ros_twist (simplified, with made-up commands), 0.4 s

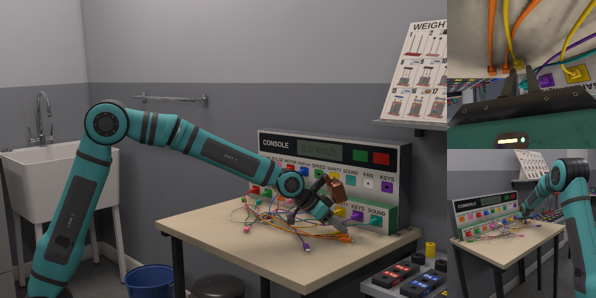R 922 -273 24, 69 -25 -68, 34 94 0, 20. Camera 67 -1405 531, 38 91 -18, 92 -39 -4

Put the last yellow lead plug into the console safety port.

twist: {linear: {x: -0.022, y: 0.024, z: -0.005}, angular: {x: 0.00, y: 0.00, z: 0.00}}
gripper: {position: 0.020}
